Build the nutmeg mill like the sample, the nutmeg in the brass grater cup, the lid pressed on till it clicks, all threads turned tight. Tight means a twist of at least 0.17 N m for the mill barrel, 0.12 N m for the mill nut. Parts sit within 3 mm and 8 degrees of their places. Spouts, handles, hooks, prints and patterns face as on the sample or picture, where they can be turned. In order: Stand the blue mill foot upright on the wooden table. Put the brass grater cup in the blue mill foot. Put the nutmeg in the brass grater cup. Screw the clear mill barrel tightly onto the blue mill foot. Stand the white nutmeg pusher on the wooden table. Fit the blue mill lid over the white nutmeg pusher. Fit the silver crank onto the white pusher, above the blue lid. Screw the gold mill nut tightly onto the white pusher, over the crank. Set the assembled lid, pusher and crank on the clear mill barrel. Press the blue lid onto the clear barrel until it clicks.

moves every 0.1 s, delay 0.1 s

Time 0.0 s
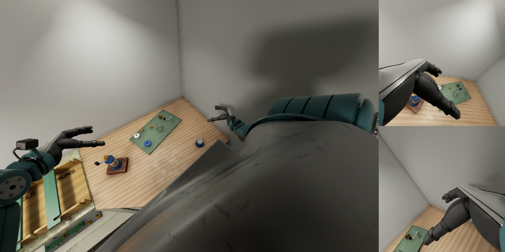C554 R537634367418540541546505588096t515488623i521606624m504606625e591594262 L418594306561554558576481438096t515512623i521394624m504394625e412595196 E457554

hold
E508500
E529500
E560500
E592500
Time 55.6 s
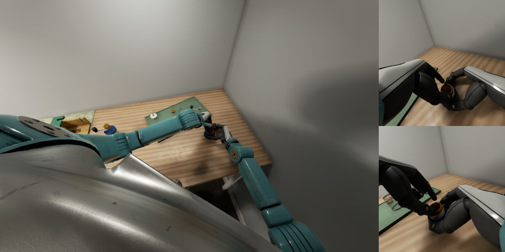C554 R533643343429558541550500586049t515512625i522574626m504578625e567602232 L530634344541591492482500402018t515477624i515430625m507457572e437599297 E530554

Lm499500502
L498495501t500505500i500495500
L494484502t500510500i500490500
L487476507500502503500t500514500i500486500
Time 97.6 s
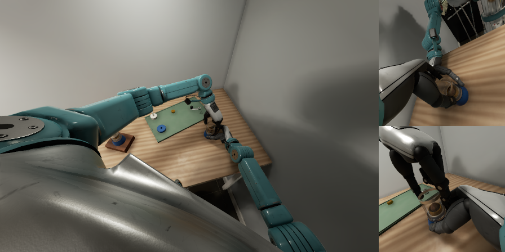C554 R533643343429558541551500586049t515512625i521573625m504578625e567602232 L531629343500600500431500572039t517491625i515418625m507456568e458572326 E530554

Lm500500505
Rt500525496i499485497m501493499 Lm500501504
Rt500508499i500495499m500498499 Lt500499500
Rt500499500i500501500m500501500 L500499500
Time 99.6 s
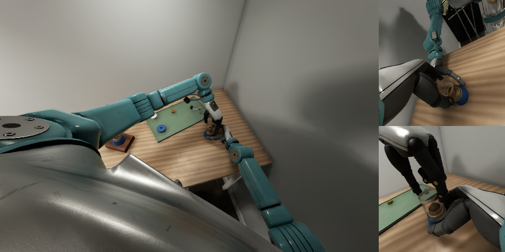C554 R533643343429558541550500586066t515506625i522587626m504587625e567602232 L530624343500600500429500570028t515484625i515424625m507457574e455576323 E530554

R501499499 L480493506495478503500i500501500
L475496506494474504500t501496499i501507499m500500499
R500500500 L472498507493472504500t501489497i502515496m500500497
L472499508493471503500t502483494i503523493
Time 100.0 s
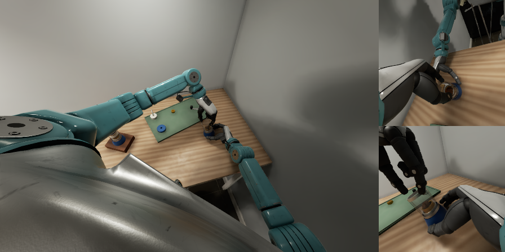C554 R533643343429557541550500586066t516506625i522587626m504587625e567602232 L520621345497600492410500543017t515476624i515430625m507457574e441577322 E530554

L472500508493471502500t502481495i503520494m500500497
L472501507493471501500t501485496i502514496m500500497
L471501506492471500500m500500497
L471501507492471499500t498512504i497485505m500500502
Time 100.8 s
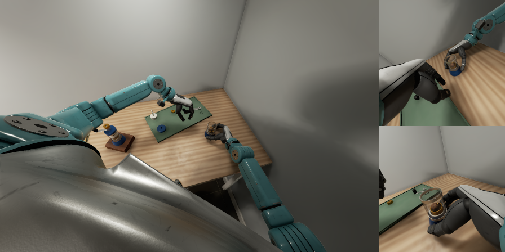C554 R533643343429558541550500586066t516506625i522587626m504587625e567602232 L496621351513595472409501458009t515471624i515435625m507458573e410575309 E530554

L470502506494471496500m500499501
L471502505494471495500m500499501
L471501505495471495500
L470501505496471494500
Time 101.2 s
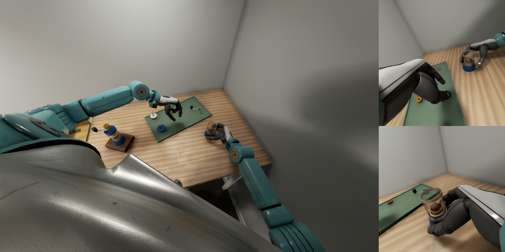C554 R533643343429557541550500586066t516506625i522587626m504587625e567602232 L484622353532591474436500424012t515472624i515434625m506457574e396567300 E530554

L471501504496472493500e478485478
L472502503496472493500e483500471
L471502503497471493500e489517462
L470502504498470493500
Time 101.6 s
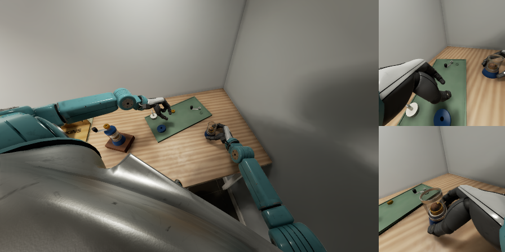C554 R533643343429558541550500586066t516506625i522587626m504587625e567602232 L472622356550586486473500404012t515472624i515434625m506456574e388566288 E530554

L470502504499470493500
L470503503500471493500
L470503503501471493500
L472503503502470493500
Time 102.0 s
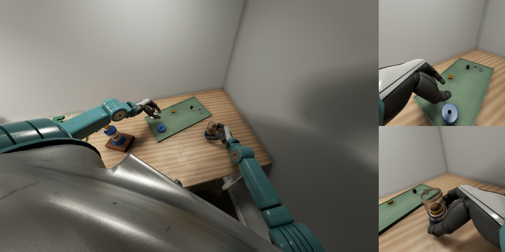C554 R533643343429558541550500586066t516506625i522587626m504587625e567602232 L459622358560579510516500401012t515472624i515434625m506456574e393582267 E530554

L473503503502470493500
L474504503503471494500
L476505505504472494500e543531474
L480506506504474495500e545527482
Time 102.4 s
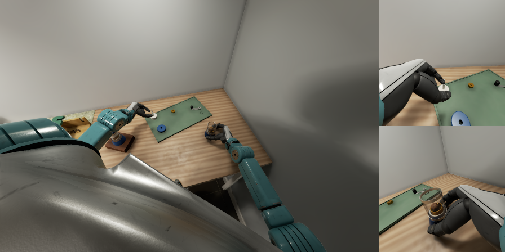C554 R533643343429558541550500586066t516506625i522587626m504587625e567602232 L447623361557572539557500418012t515472624i515434625m506456574e409597252 E530554

L486508507503480496500e541522491
L495510508502488498500
L501509507501494499500
hold
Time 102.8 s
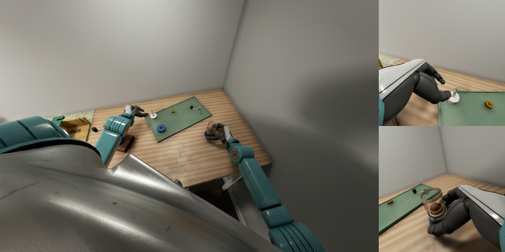C554 R533643343429558541550500586066t516506625i522587626m504587625e567602232 L442626364548568556576500435012t515472624i515434625m506456574e422604250 E530554

hold
hold
R502500501t500504500i500495500m500495500 L505507505
R503500503 L509514510
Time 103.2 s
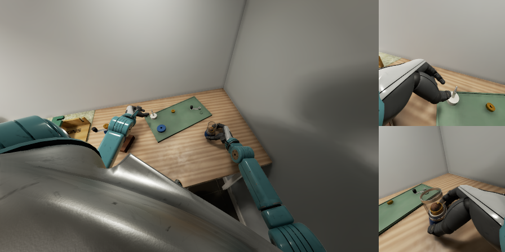C554 R533643343429557541550500586066t516506625i522587626m504587625e567602232 L442627365548567556576500436012t515472624i515434625m506456574e424605251 E530554

Rm500495500 L511518513e506503512
R501500501t499499500i500495500m500495500 L511517513e501501514
Ri500495500m500495500 L509513510e502502511
R500501500i500495500m500495500 L507509507500500501500t500498500i500502500
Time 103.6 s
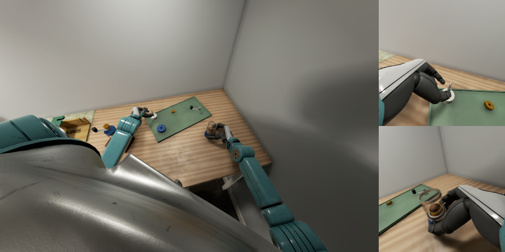C554 R534643344429558541550500586058t515508625i521581626m504581625e568602233 L447635370548567556576500435012t515472624i515434625m506456574e426606256 E530554

Ri500495500m500495500 L504505504t500496500i500504500
R498501501i500495500m500495500
Ri500495500m501500500 Lt500496500i500505500
R497500501t500502500i500509500m500508500 Lt500497500i500505500
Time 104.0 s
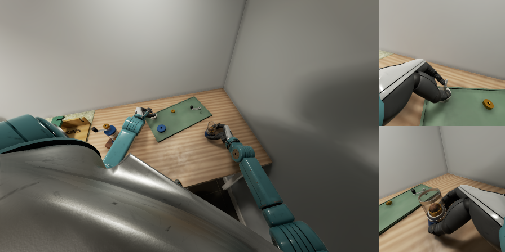C554 R533643344429558541551500586054t515507625i521575626m504576626e567602233 L448636372547568556576500435007t515469624i515437625m506456574e427607257 E530554

Rt500500499i500513500m500513500 Lt500497500i501505500
Lt500497500i501505500
Rt500499500m500505500 Lt500497500i501505500
Rm500500499 Lt500497500i500505500
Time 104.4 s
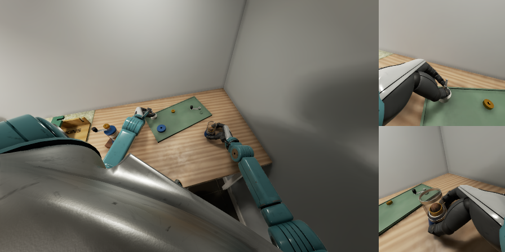C554 R533643344429558541550500586065t515507624i521586626m504588626e567602233 L448636372547568556576500435001t515466624i516443626m506456574e427607257 E530554

Lt500499500i500502499
Rm500499500 Lt501494498i501506497m500500498
R500499500 L500501500t501489496i502511495m500500497
Lt501487495i502512495
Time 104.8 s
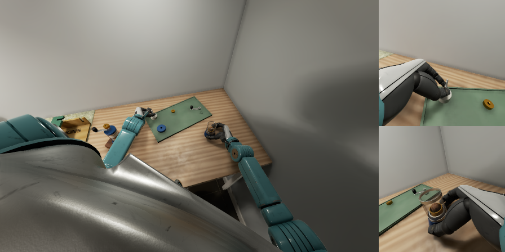C554 R533643344429558541550500586066t515506624i521587626m504587625e567602233 L448636372547568556576500435000t515465624i516445625m506456573e427607257 E530554

Lt501488496m500500497
Lm500500497
Lm500500497
Lm500500497
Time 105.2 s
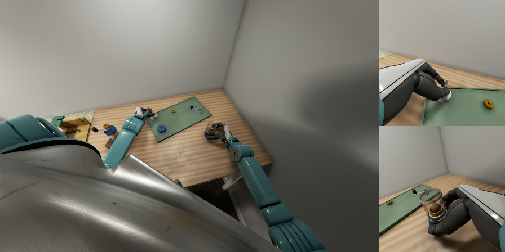C554 R533643344429558541550500586066t515506624i521587626m504587625e567602233 L448636372547568556576500435000t515464624i516445625m506456569e427607257 E530554

hold
Lm500500497
Rt500502500i500498500m500497500
R502499501t500505500i500496500m500495500
R503500501i500496500m500495500 Lm500500497
Rt500499500i500495500m500495500
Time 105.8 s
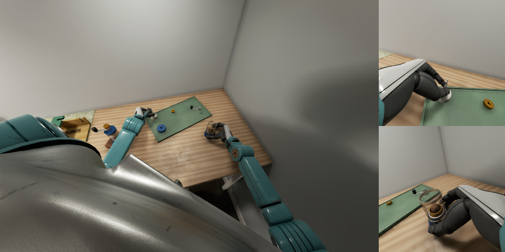C554 R533643344429558541550500586060t515508624i521583626m504583626e567601233 L448636372547568556576500435000t515464624i516445625m506456565e427607257 E530554

Rt500499500i500495500m500495500
Ri500495500m500495500
Ri500495500m500495500
Ri500495500m500495500
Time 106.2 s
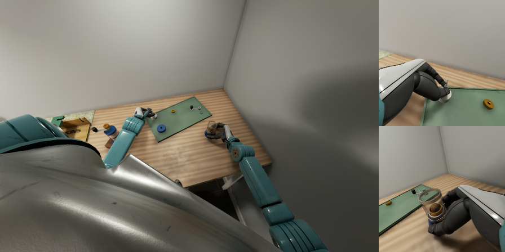C554 R534643344429558541550500586055t515507625i521578626m504578626e567601233 L448636372547568556576500435000t515464624i516445625m506456563e427607257 E530554

Ri500495500m500499500
Ri500494500
Rt500503500i500509500m500508500
Rt500501500i500514500m500512499
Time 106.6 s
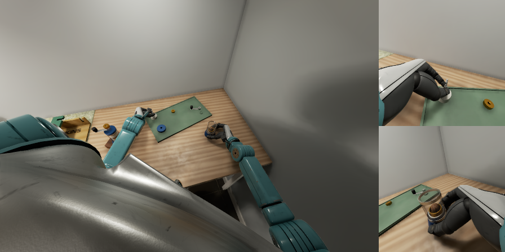C554 R534643344429558541550500586054t515507624i521574626m504578626e567601233 L448636372547568556576500435000t515464624i516445625m506456563e427607257 E530554

Rt501500500i500514500m500510500
Rt500499500m500504500
Ri500502500
hold
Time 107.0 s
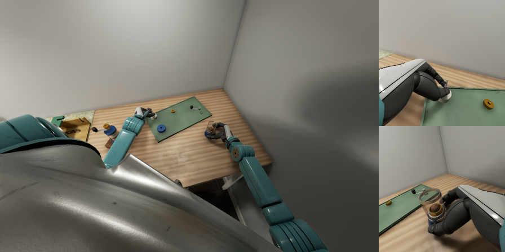C554 R534643344429558541550500586065t515507624i521587626m504587626e567601233 L448636372547568556576500435000t515464624i516445625m506456563e427607257 E530554

R500499501
hold
hold
hold
R506494496t500496500i500504500m500504500 L506493499500502500500
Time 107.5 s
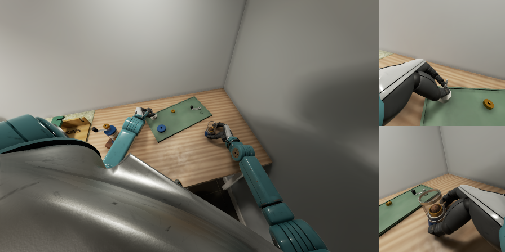C554 R534643344429558541550500586066t515507624i521587626m504587626e567601234 L448636372547568556576500435000t515464624i516445625m506456563e427607257 E530554

R513489492 L514487496500506500500
R517487489499500498500t500496500 L527488492500513500500
R517485489498500497500t500497500i500502500m500503500 L537493490500520500500
R515487492498500497500t500494500i500506500m500506500 L544497488500525499500e470487512
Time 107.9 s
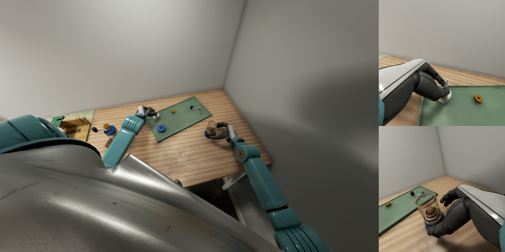C554 R539638341431559541551500586073t515503625i522591626m504591626e572603228 L457632369554568549567501426000t515464624i516445625m506456563e422605258 E530554

R511491494 L547500485500527499500e468484518
R506495497499500499500 L547502481500528500500e470482521
R502498499 L545502476500528500500e472480524
L541502470500528500500e472477525
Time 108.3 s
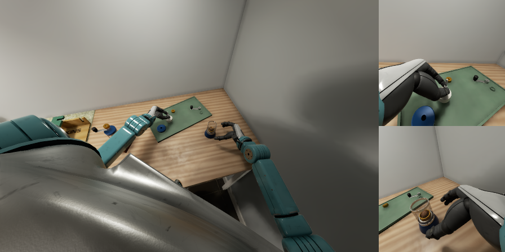C554 R543635339432562540551500586084t515497624i522597626m504596626e574603226 L477633361569568525533501406000t515464624i516445625m506456563e410598266 E530554

L537501466499528499500
L533501462499528499500
L529502461500527500500
L524504464500524500500
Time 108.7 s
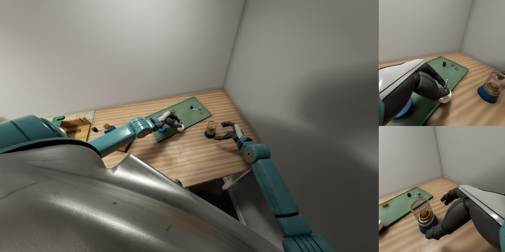C554 R543635339432562540551500586084t515497624i522597626m504596626e574603227 L493634345573568495493500400000t515464624i516445625m506456563e400587278 E530554

L520505469499520499500
L513508479499514499500
L507510488500509500500
L503507495
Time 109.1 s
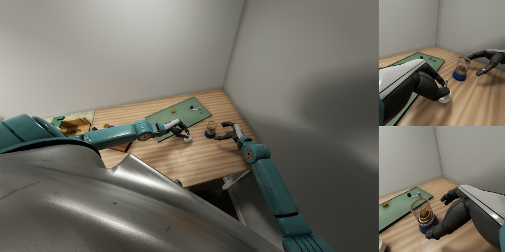C554 R543635339432562540551500586084t515497624i522597626m504596626e574603227 L500637332570568476468500405000t515464624i516445625m506456563e399582287 E530554

L501502498
hold
hold
hold
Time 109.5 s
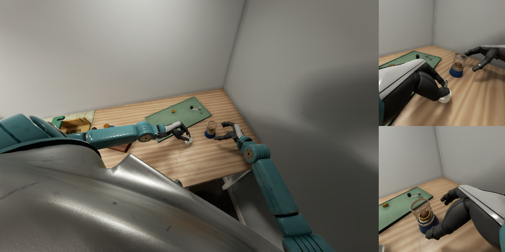C554 R543635339432562540551500586084t515497624i522597626m504596626e574603227 L501638331569568475466500406000t515464624i516445625m506456563e399582288 E530554

Rt500499500i499501500m500494499
Rt500496500i497504499m500476492
Rt500493499i495507498m501454472
Rt500492499i495508498m502455457
Rm501473462
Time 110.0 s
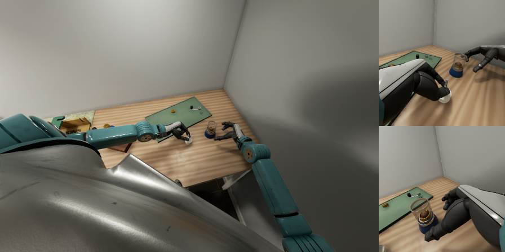C554 R543635339432562540551500586072t515491624i517603624m505553601e574603227 L501638331569568475466500406000t515464624i516445625m506456563e399582288 E530554

Rm501491475
hold
Rm500499494
R499500498t500507501i499497501
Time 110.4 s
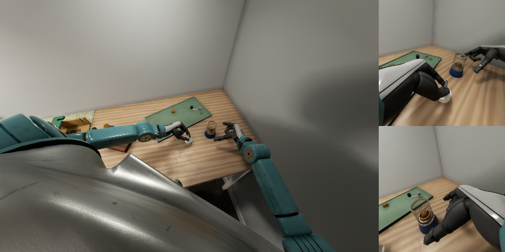C554 R543635339432562540551500586072t515488623i516606624m506544576e574603227 L501638331569568475466500406000t515464624i516445625m506456563e399582288 E530554

R496500489500499501500t500513502i499492502 L500501500
R492499477501497501500t500516501i499489502 L501502500
R486499465501496501500t500513500i500488501 L501503500
R482499457501495501500t500510500i500489500 L500503500t500491497i501508497m500499499
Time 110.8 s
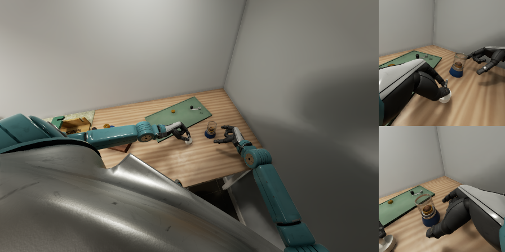C554 R540635330430561538548500588050t515504625i515595626m506544574e574606218 L501638332569568475466500406000t515464624i516445625m506456563e399582288 E530554

R476499456500494502500t500505500i500490500 Lt500497499i500503499m500499500
R470499463500494502500t500506500i500501500 Lt500501500i500499500m500501500
R465499489501495502500t500509499i500497500m501500499 Lt500501500i500499500m500501500
R463500515501495501500t500501500m501500500 L499500500t500502500i500498500
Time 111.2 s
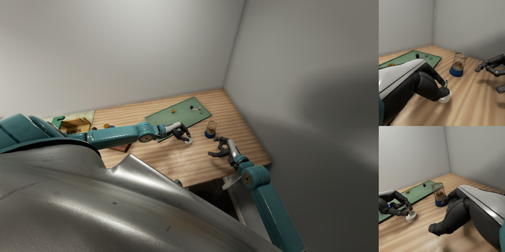C554 R527634316426559533541500591040t515512624i515589626m506544574e571609207 L501639332569568475466500406001t515465624i516443625m506456563e399582288 E530554

R467502527501495501500i500498499 L499500501t501502500i500498500
R473504526500495501500i500497499m500500501 L498498501
R479507518t500503500i500497500m499500500 L492490503t500507500i499492500m500500504
R485508511500499501500t501510499i501491500m500500497 L484482505t499513500i499486500
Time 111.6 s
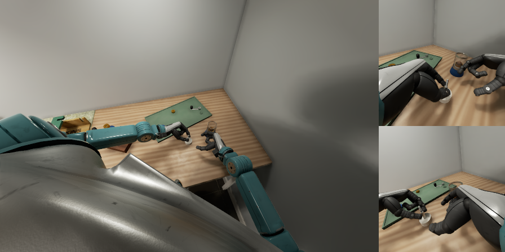C554 R515636326423558528535500594038t515511624i515584625m506544574e565607220 L499637332569568475466500406005t516468624i516441625m506456564e398580288 E530554

R492505505t500499500i500499500m499500500 L478482505500494500500t499518500i499481500m500501508
R497501502i500501500m500500501 L475486504500486500500t500520500i500480500
R500500499 L468490504500478500500i500485500m500500506
L461493505500472501500i500491500
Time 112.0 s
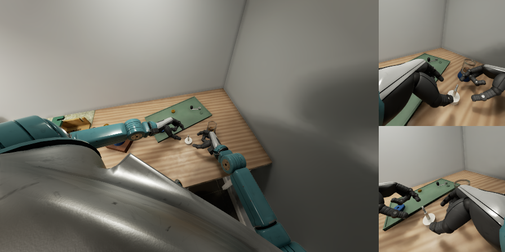C554 R513637327423557528534500594037t515511624i515583625m506544574e563607221 L488630335573568488484500401036t515489624i515418625m506457572e392580275 E530554

L457497506500469501500
L456499506500469501500m500500501
L457501506500469501500
L459502506500469501500e541522447
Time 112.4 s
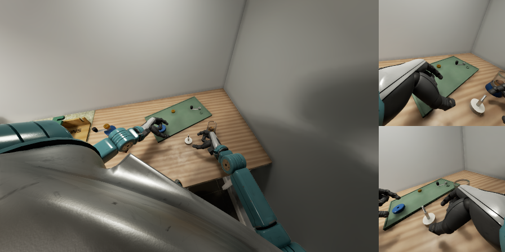C554 R513637327423557528535501594038t515510624i515583625m506544574e563607221 L469629339570569521529500404041t515492624i515414625m506457574e402590245 E530554

Re504500501 L463503506500471501500
L468505507500474500500e540517473
L482509508500482500500e527513490
L494511508500490500500e514509502
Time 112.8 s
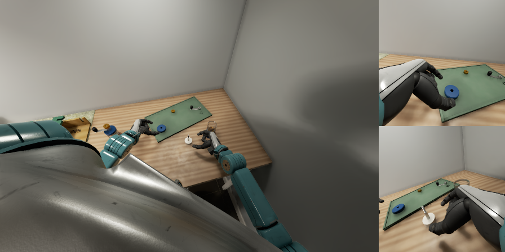C554 R513637327423557528535500594038t515510624i515583625m506544574e564607222 L455631342557569544561500421041t515492624i515414625m506457574e416596233 E530554

L500507506e506505504
Le503502501
hold
hold
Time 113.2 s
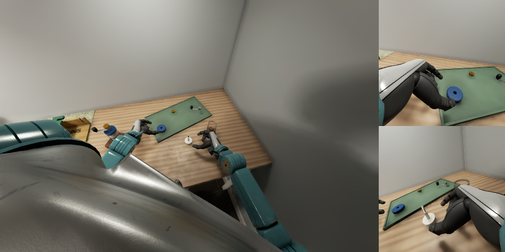C554 R513637327423557528535500594038t515510624i515583625m506544574e564607222 L455633344556569546564500423041t515492624i515414625m506457574e418598234 E530554

R493506503 L506508504e501503506
R486513506 L511515508e502505512
R482516507 L512518510e503507515
R482515507e492496513 L513518510e504507515
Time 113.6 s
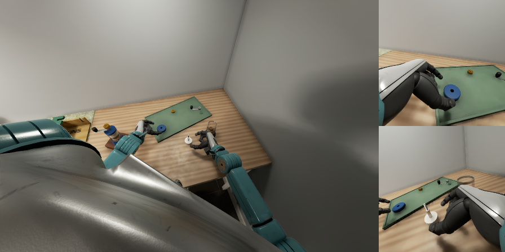C554 R508641329423557528535501594038t515510624i515583625m506544574e560606224 L459638346556569546564500423041t515492624i515414625m506457574e419600238 E530554

R486512505500500499500e497496512 L511514508e505506512
R491508504 L507509506e506505507
R495505501 L503505503e505503503
L501502500e502501501
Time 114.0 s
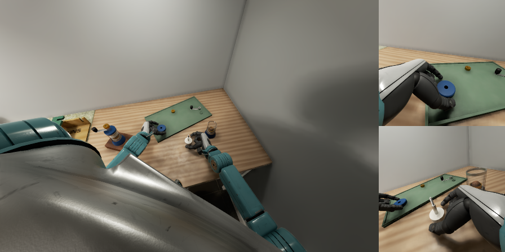C554 R503645331423558528534500594038t515510624i515583625m506544574e559605228 L462643349556569546564500423041t515492624i515414625m506457574e421602242 E530554

hold
Rt500503500i500497500 Lt500496500i500503500
Rt500505500i500495500 Lt500494500i500506500
R500500501i500495500 L500500501
